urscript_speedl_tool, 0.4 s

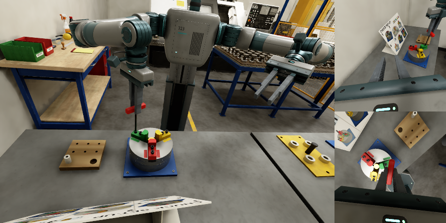R -79 343 508, 0 100 0, -68 0 74, 17. L 343 215 458, -63 54 -55, -66 1 75, 32. Base. Camera 567, 7 56 83, 99 -12 0

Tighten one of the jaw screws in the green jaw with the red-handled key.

speedl(in_tool([0.002, -0.001, -0.005, 0.00, 0.00, -0.29]), a=5) # right
rq_move(255) # right
speedl(in_tool([0.000, 0.000, 0.000, 0.00, 0.00, 0.00]), a=5) # left
rq_move(190) # left
set_base([0.000, 0.000, 0.000])
